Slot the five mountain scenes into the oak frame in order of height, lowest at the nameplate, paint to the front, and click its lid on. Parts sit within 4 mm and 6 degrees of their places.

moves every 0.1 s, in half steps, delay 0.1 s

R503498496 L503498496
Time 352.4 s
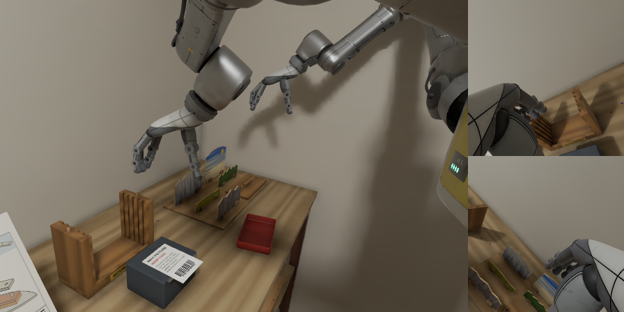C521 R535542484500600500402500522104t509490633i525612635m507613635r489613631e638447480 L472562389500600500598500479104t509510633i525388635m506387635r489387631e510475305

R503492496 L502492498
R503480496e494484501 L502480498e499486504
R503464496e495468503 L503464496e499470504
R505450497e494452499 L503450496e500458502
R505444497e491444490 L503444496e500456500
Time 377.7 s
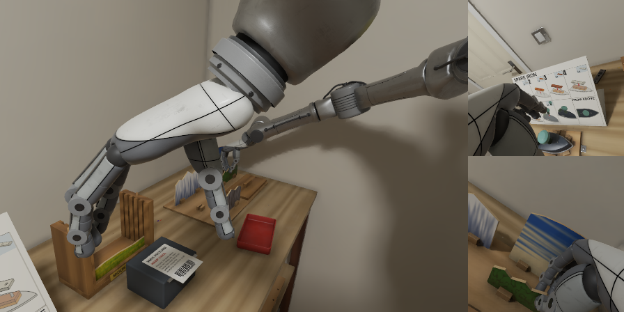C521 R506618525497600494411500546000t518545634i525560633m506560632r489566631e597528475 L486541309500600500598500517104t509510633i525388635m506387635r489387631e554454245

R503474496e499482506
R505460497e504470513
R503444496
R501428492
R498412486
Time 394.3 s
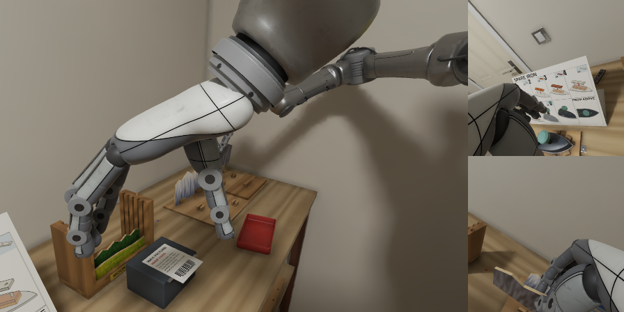C521 R492569452496599490411501545000t517543634i524560632m506559631r489566631e599503482 L486541309500600500598500517104t509510633i525388635m506387635r489387631e554454245

R426484424
R426490424500498502500
R426494424
R426496424500498500500
R426496424
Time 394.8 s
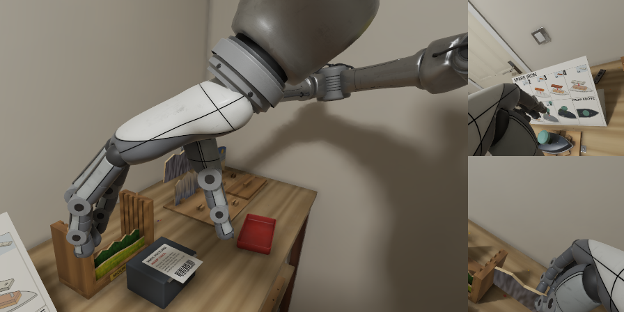C521 R472566433497599490410502544000t517543634i524560632m506559631r489566631e577518470 L486541309500600500598500517104t509510633i525388635m506387635r489387631e554454245

R426498424e415524427
R426498424
R426496424500498502500
R428496425
R427498427
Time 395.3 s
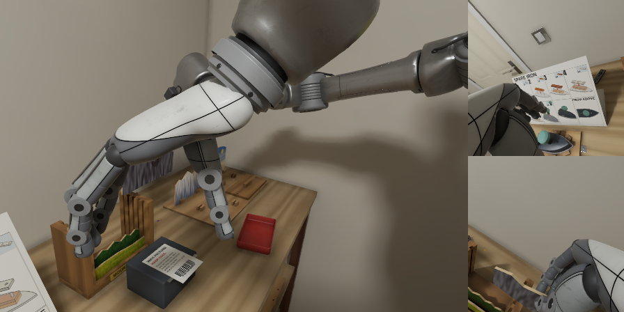C521 R452565413498599489410503543000t517543634i524560632m506559631r489566631e555523451 L486541309500600500598500517104t509510633i525388635m506387635r489387631e554454245

R429500429
R441510441
R457518456502500502500
R478522476
R495520493500500502500
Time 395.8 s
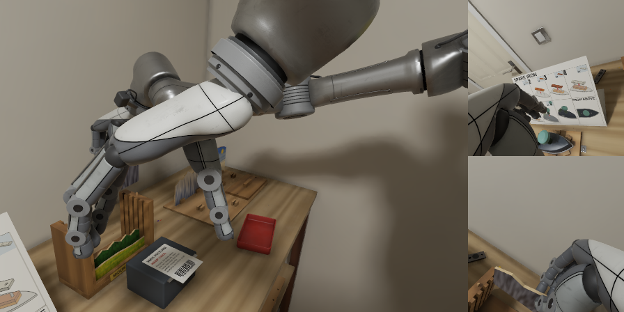C521 R435567397499599490409503542000t517543634i524560632m506559631r489566631e541524429 L486541309500600500598500517104t509510633i525388635m506387635r489387631e554454245

R504514503
hold
hold
hold
hold
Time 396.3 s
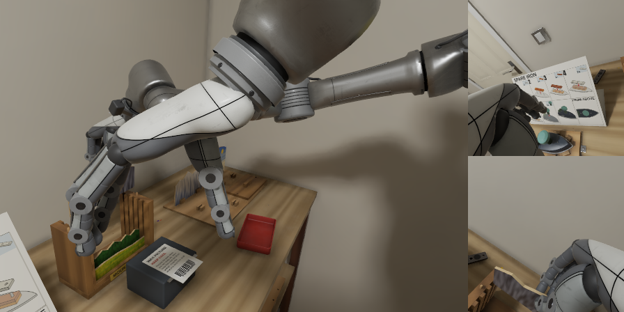C521 R433571396498599489409503542000t517543634i524560632m506559631r489566631e540526427 L486541309500600500598500517104t509510633i525388635m506387635r489387631e554454246

R502500498498498498500
R502504500495498495500
R502506500491496494500
R502508500491496494500
R502508500491496494500
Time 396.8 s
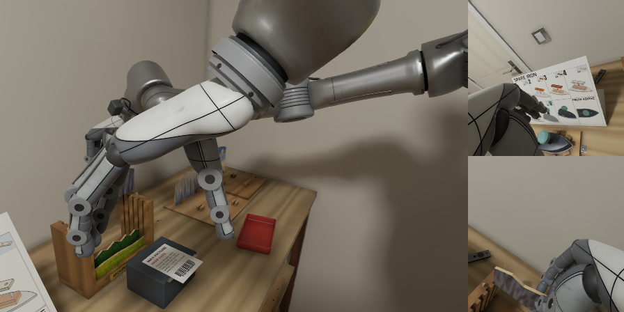C521 R433572396501599486409507540000t517543634i524560632m506559631r489566631e540525427 L486541309500600500598500517104t509510633i525388635m506387635r489387631e554454245

R502508498493496493500
R502506498495498495500
R502506498496498497500
R502508500e492494488
R502508498
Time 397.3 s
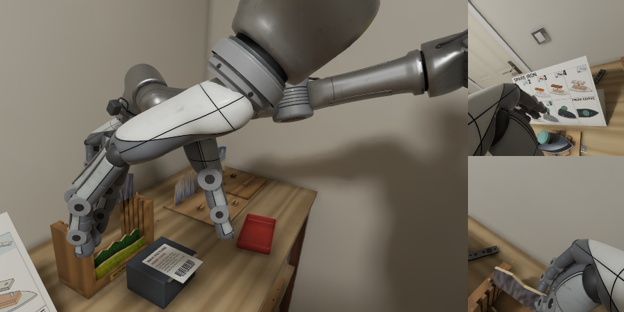C521 R433575396507598480408514537000t517543634i524560632m506559631r489566631e539525426 L486541309500600500598500517104t509510633i525388635m506387635r489387631e554454245

R504506499500500500500
R504508499
R504508499
R504506499
R504504499
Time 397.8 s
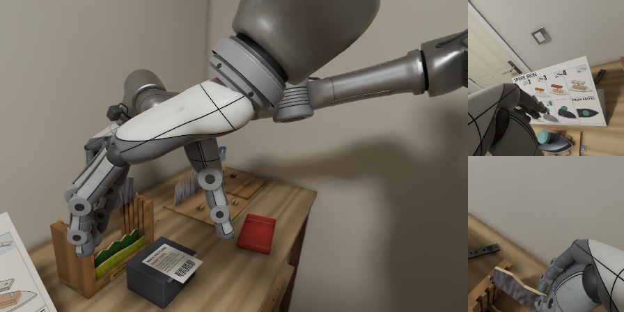C521 R433578396507598480408514536000t517543634i524560632m506559631r489566631e539525425 L486541309500600500598500517104t509510633i525388635m506387635r489387631e554454245

R504502499
hold
R505498497
hold
hold
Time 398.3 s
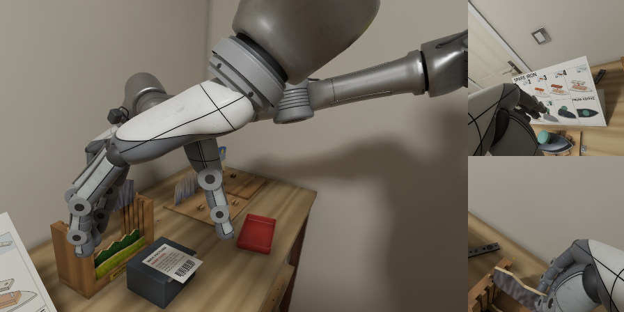C521 R433579396507598480408514536000t517543634i524560632m506559631r489566631e539526425 L486541309500600500598500517104t509510633i525388635m506387635r489387631e554454245

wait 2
R502506498
R502518498
R504536499
R504548499
R504558499500500500500
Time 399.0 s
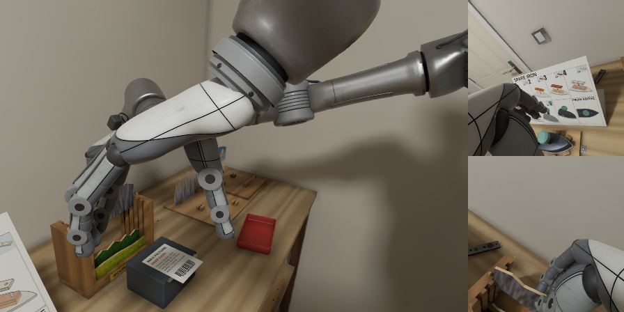C521 R433585396507598480408514536000t517543634i524560632m506559631r489566631e540529423 L486541309500600500598500517104t509510633i525388635m506387635r489387631e554454245

R504562501
R504562499
R504560499
R504558499
R504554499498500500500
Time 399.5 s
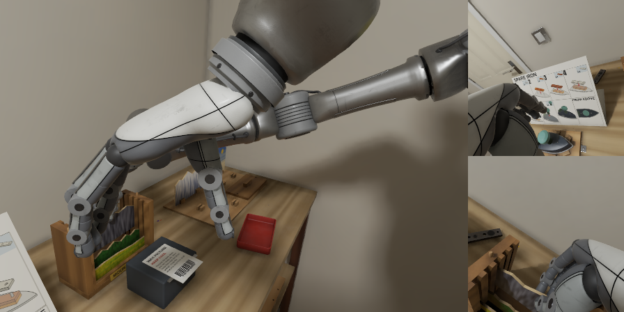C521 R433600396508598479408515536000t517543634i524560632m506558631r489566631e540534417 L486541309500600500598500517104t509510633i525388635m506387635r489387631e554454245

R504542499
R504526499
R506514499502502502500
R506508499
hold
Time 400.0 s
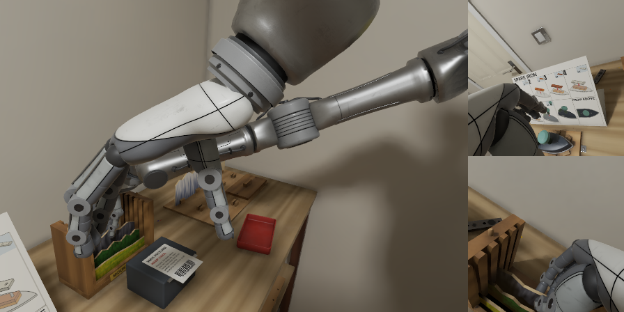C521 R433611396508597478408516536000t517543634i524560632m506558630r489566631e540537410 L486541309500600500598500517104t509510633i525388635m506387635r489387631e554454246

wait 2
Rt501506498i500498500m500497499
Rt500502499i500499500m500499500
Rt500499500i500501500m500501500
Rr500501500
Ri500501500m500501500r500502500
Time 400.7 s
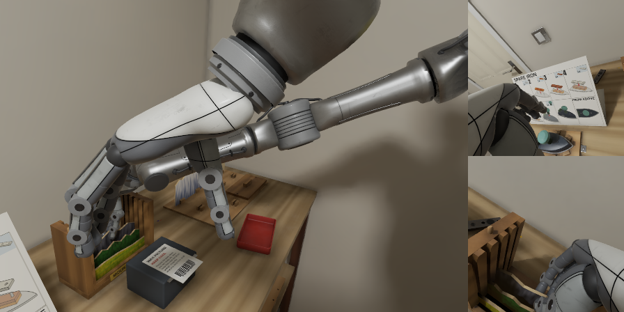C521 R433611396507597479408515537002t517541634i524560632m506559630r489566631e540537410 L486541309500600500598500517104t509510633i525388635m506387635r489387631e554454246

Rt500499500i500501500m500502500
Ri500502500
hold
Rt500498500m500501501r500499500
Rt499495500i500504502m500503503
Rt499495500m500504503
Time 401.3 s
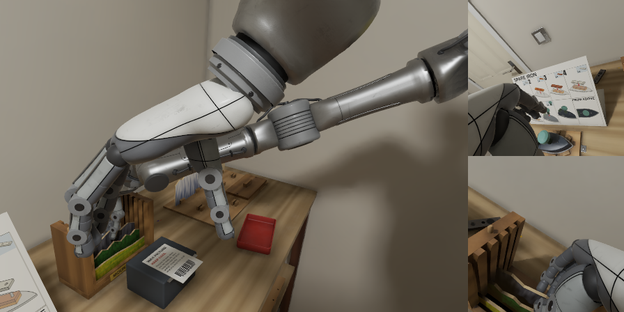C521 R433611396507597479408515537006t517540634i524563632m506561631r489567631e540537410 L486541309500600500598500517104t509510633i525388635m506387635r489387631e554454246

Ri501504502m500503503
Ri501501501m500502502
Rt500499500m501502501
hold
R507494497
R509494497
hold
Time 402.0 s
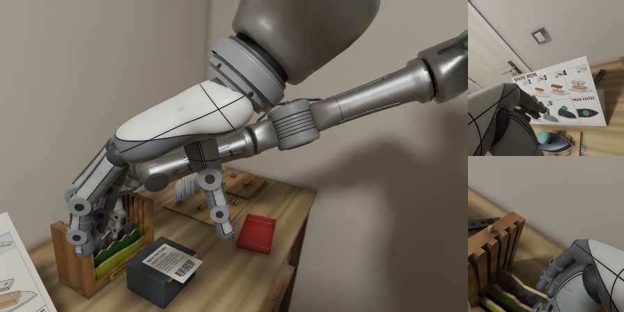C521 R433611396507597479408515537016t516535634i525567635m507566635r489567631e540537410 L486541309500600500598500517104t509510633i525388635m506387635r489387631e554454246

hold
hold
R506486499t499496500i500504500m500504500r500504500
R506474499t499495500i500505500m500505500r500505500
R506454499
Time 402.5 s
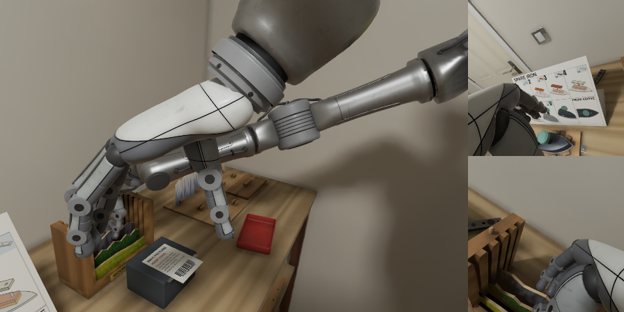C521 R433610396507597479408515537020t516533634i525569635m507569635r489569631e540537411 L486541309500600500598500517104t509510633i525388635m506387635r489387631e554454246

R506436499e494474525
R507414505
R510402512
R515400529502500500500
R523408546
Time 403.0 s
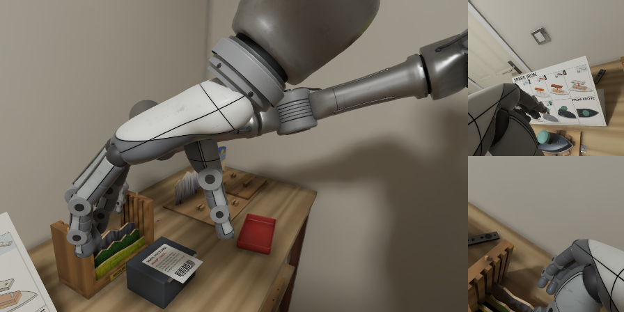C521 R434591398507598479408514537026t515530634i525572635m507571635r489572631e541532423 L486541309500600500598500517104t509510633i525388635m506387635r489387631e554454246

R531428566504500501500
R539450582504502501500
R543476593504502501500e535484567
R542496596504502501500e542486564
R542512596506502501500
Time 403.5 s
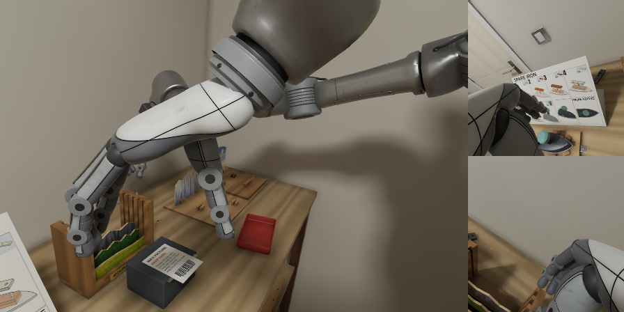C521 R443578418504598483408511539026t515530634i525572635m507571635r489572631e549526441 L486541309500600500598500517104t509510633i525388635m506387635r489387631e554454245

R543518594506502503500
R543522594506502503500
R543522594506504503500
R543522593506504503500
R543520593506502503500
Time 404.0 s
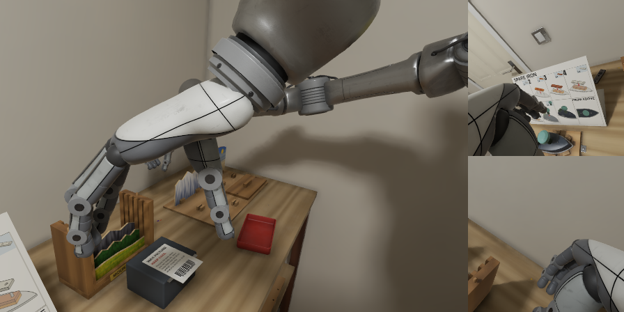C521 R453584443502599488409507542026t515530634i525572635m507571635r489572631e562525456 L486541309500600500598500517104t509510633i525388635m506387635r489387631e554454245

R543522594506502501500
R543522594506502501500
R543522593506504503500
R541520590506504503500e531490523
R538518577506502503500e523492518
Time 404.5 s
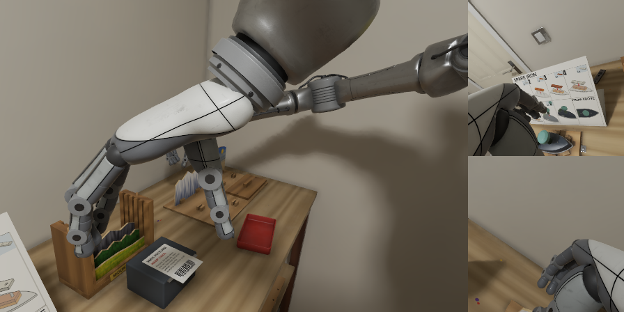C521 R464591471499600493410503544026t515530634i525572635m507571635r489572631e576523467 L486541309500600500598500517104t509510633i525388635m506387635r489387631e554454245

R530512564504502503500
R521510542
R514504525502502500500
R509500510
R506498503502500500500
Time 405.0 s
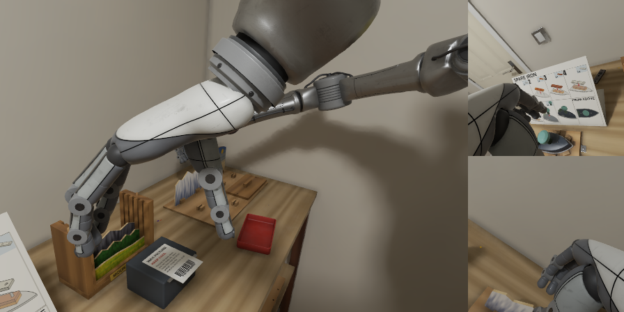C521 R468593481498600495411501545026t515530634i525572635m507571635r489572631e580522469 L486541309500600500598500517104t509510633i525388635m506387635r489387631e554454245

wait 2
R503496496
hold
R501496496
R499498496
hold
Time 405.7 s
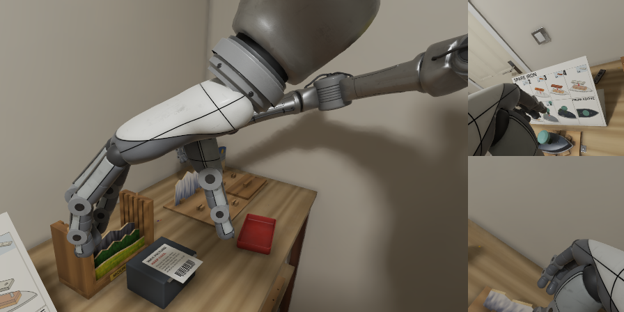C521 R468593482498600495411500545026t515530634i525572635m507571635r489572631e580523470 L486541309500600500598500517104t509510633i525388635m506387635r489387631e554454245

hold
hold
R504502499
R504512499
R504528499500500502500
R504538499
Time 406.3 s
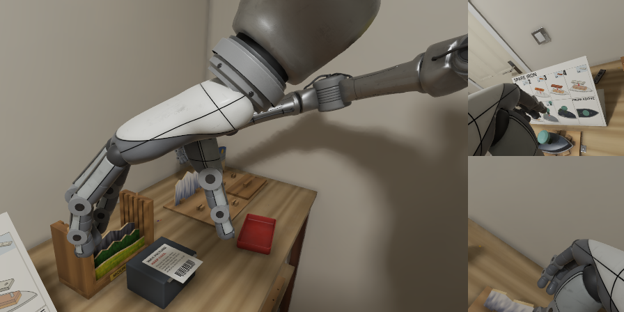C521 R468595481498600495411501545026t515530634i525572635m507571635r489572631e579524469 L486541309500600500598500517104t509510633i525388635m506387635r489387631e554454245

R505540497
R505534497
R504524499
R504516499
R504506499
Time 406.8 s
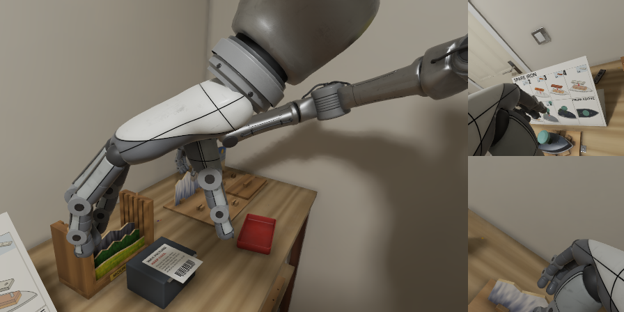C521 R468605481498600495411500545026t515530634i525572635m507571635r489572631e579529466 L486541309500600500598500517104t509510633i525388635m506387635r489387631e554454245

hold
R503498496
hold
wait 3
R504496501
hold
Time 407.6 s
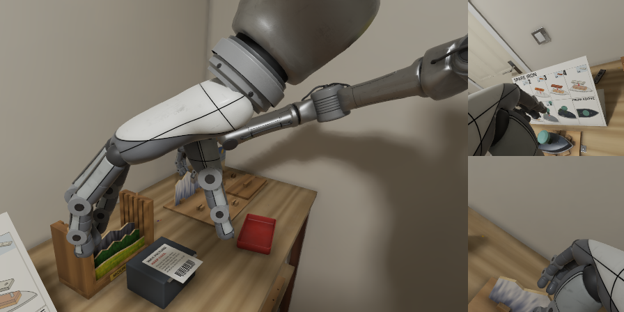C521 R468606481498600495411500545026t515530634i525572635m507571635r489572631e578530465 L486541309500600500598500517104t509510633i525388635m506387635r489387631e554454245

hold
hold
Rt501504500i501497500m500497500r500498501
Rt501505500i501496499m500495498
Rt501505500i501495499m500495498r500497500
Rt501506500i500495499m500495498r500496499
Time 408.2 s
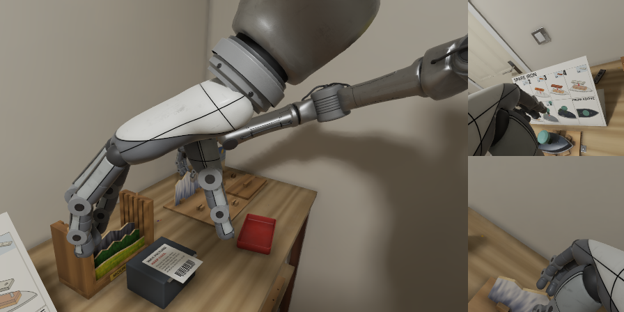C521 R468606482498600495411500545018t516534634i526568635m507568634r489570632e578530465 L486541309500600500598500517104t509510633i525388635m506387635r489387631e554454245

Rt501507500m499496499r500496499
Rt501507499i499496499m499496499
Rt502508498i499496499m500496499
Rt502509498i499496499m500496499
Ri499496499m500496498
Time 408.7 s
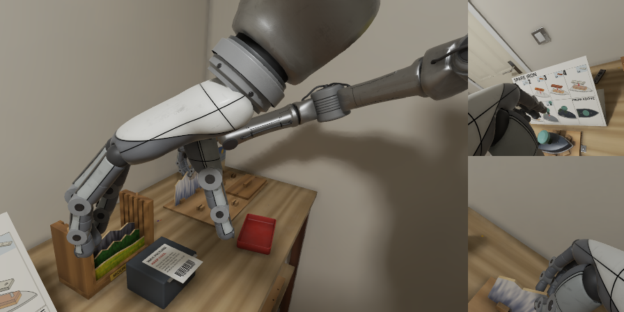C521 R468606482498600495411500545002t517543633i525562633m506562632r489566631e578530465 L486541309500600500598500517104t509510633i525388635m506387635r489387631e554454245

Rt501507498m500496498
Rt502510497i499496499m500495498
Rt502511496i499496499
Rt502512495i499495498
R502488498t502512495m499495497
R503476496i500495498
R502458498
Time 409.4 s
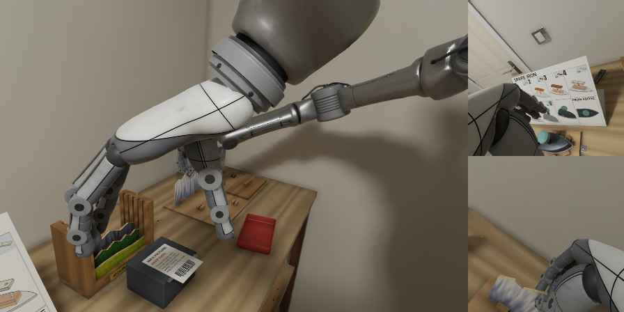C521 R468605482498600495411500545000t518546633i525561633m506561632r489566631e578530465 L486541309500600500598500517104t509510633i525388635m506387635r489387631e554454245

R504446499
R503428496
R501414492
R495400483
R491396472e490448510
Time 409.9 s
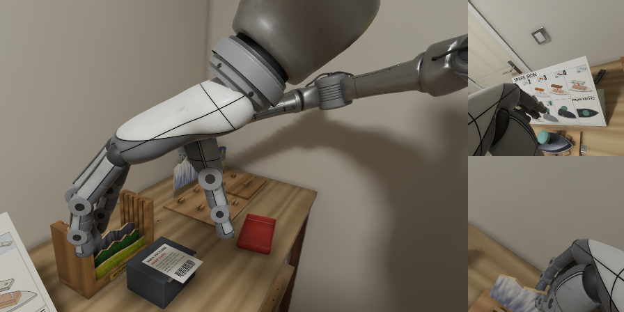C521 R468586480497600496411499545000t518546633i526561633m506561631r489566631e581519471 L486541309500600500598500517104t509510633i525388635m506387635r489387631e554454245

R483396457e479452503
R477404443e471466493
R470418428e458480483
R465434417500498498500
R461452408
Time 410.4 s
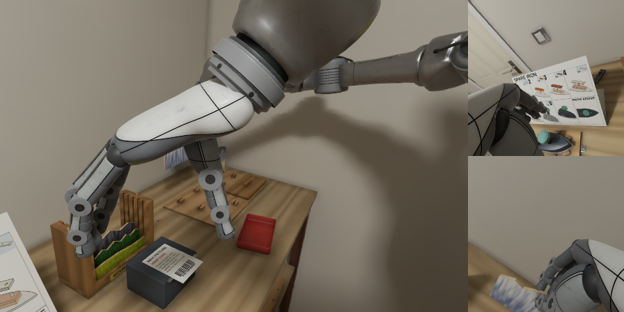C521 R462565467497600495411500545000t518546633i526561633m506561631r489566631e577511471 L486541309500600500598500517104t509510633i525388635m506387635r489387631e554454245

R458466404498498498500
R456478399498498500500
R457486397
R459494396500498500500
R459496398
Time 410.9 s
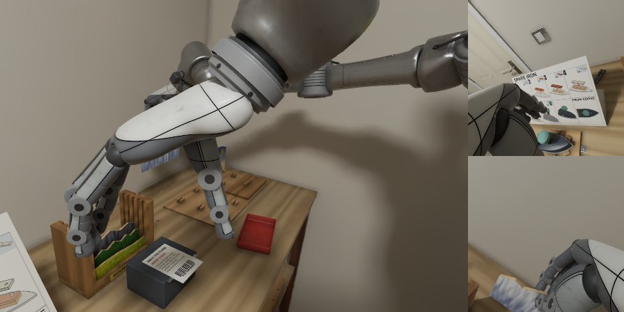C521 R450559442498600495410501544000t518546633i526561633m506561631r489566631e562514461 L486541309500600500598500517104t509510633i525388635m506387635r489387631e554454245

R457498397500498500500
R457496397500498500500
R457498397e437504418
R459496398
R457496397500498500500
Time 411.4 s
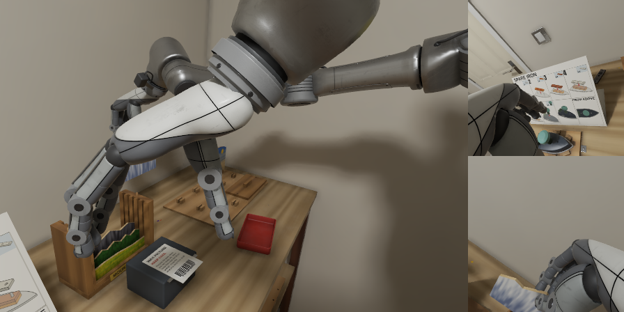C521 R438559416500600494410502543000t518546633i526561633m506561631r489566631e547518443 L486541309500600500598500517104t509510633i525388635m506387635r489387631e554454245

R458498402
R466506415
R477516435
R488520463
R498518486
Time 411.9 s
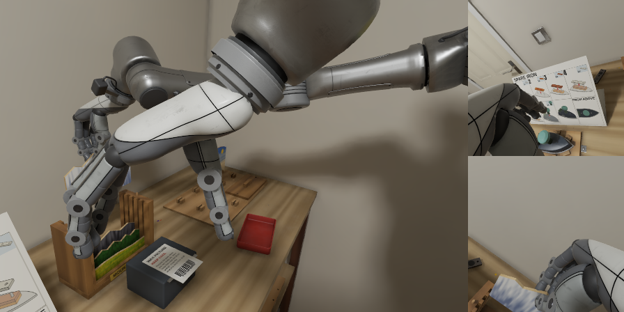C521 R428562395500600494409503542000t518546633i526561633m506561631r489566631e535518422 L486541309500600500598500517104t509510633i525388635m506387635r489387631e554454246

R505512497
hold
hold
hold
hold
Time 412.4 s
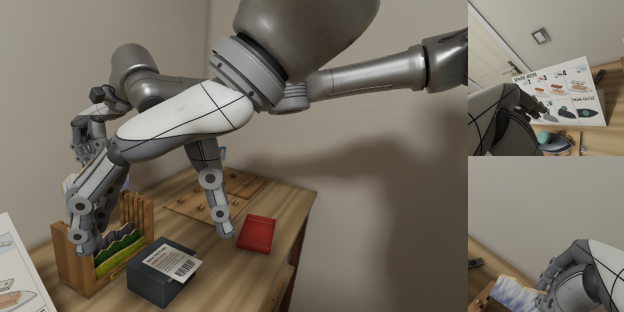C521 R428564394500600494409502542000t518546633i526561633m506561631r489566631e535520420 L486541309500600500598500517104t509510633i525388635m506387635r489387631e554454246

R502498498
R504502499
R504504499
R504506499
R504506499500500502500
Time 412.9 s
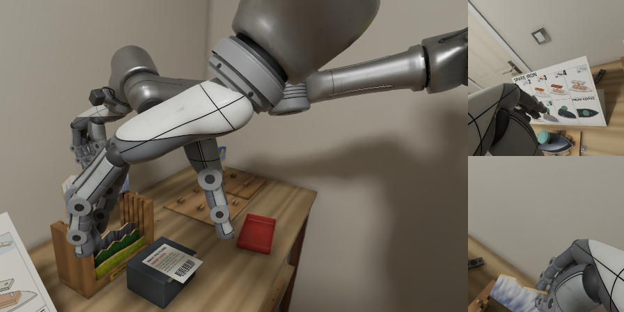C521 R428565394500600494409502542000t518546633i526561633m506561631r489566631e535520420 L486541309500600500598500517104t509510633i525388635m506387635r489387631e554454246

R507508497
R506508499
R504510499
R504508499
R505508497
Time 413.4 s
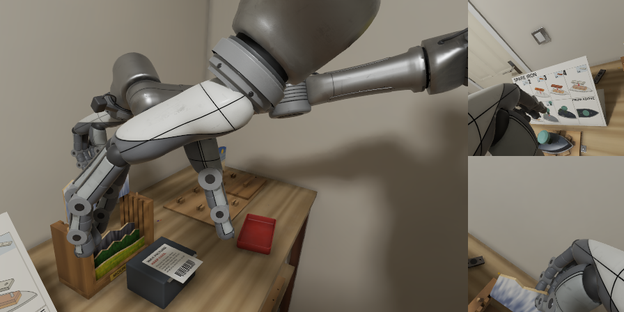C521 R428568394499600494409502542000t518546633i526561633m506561631r489566631e536522420 L486541309500600500598500517104t509510633i525388635m506387635r489387631e554454246

R505508497
R504508499
R504506499
R502506498
R502506498
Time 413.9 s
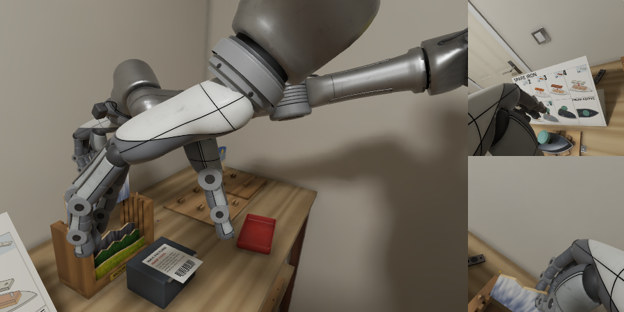C521 R428571394499600494409502542000t518546633i526561633m506561631r489566631e536523420 L486541309500600500598500517104t509510633i525388635m506387635r489387631e554454246

R504504499
hold
hold
hold
R505506497
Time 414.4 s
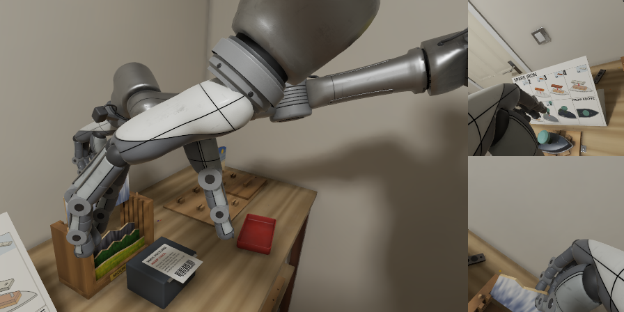C521 R428572394499600494409502542000t518546633i526561633m506561631r489566631e536524420 L486541309500600500598500517104t509510633i525388635m506387635r489387631e554454246

R505518497
R504536499e499510484
R504548499500502502500e499516480
R504558499e500522474
R504562499
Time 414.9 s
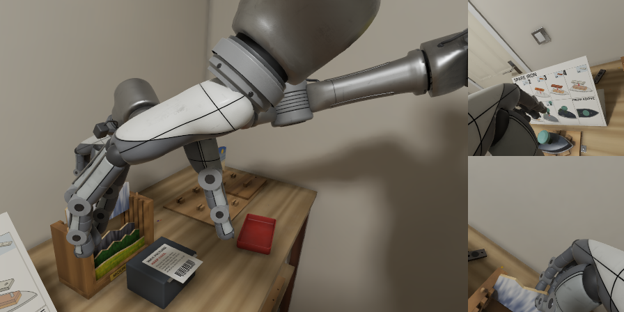C521 R428583394499600494409501542000t518546633i526561633m506561631r489566631e537527417 L486541309500600500598500517104t509510633i525388635m506387635r489387631e554454246

R504562499
R504560499502500502500
R507560497
R506554499
R504542499
